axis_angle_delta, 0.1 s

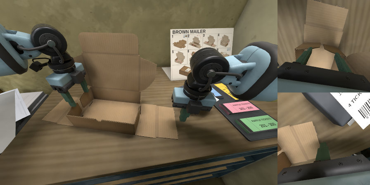R 460 -172 41, 0 0 -100, -18 -98 0, 0. L 541 234 83, 3 0 -100, 98 -21 3, 75. Base. Head -1 40. Camera 234 -2 354, 77 -1 -64, -2 -100 0

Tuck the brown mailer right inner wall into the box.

right position: 0.6 0.1 -1.5; rotation: 0.00 0.00 1.00 0.5
left position: -0.1 0.0 -1.6; rotation: -0.06 1.00 0.02 1.2; gripper: 7.6
base: 0.0 0.0 0.0
head: 0.0 -0.1
